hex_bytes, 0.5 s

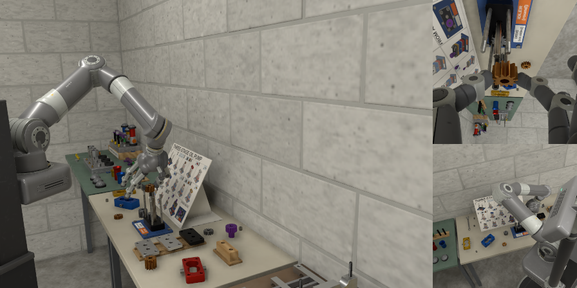R -272 451 1417, -23 87 44, -89 0 -45, 29, tips 0 -28 175, 30 94 176, 0 25 178, -30 94 176. Base. Camera 645, -1 21 98, 100 3 0

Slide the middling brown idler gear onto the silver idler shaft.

7E977888E7F480E7EEE7A800800800800800800800800800800800800800800800
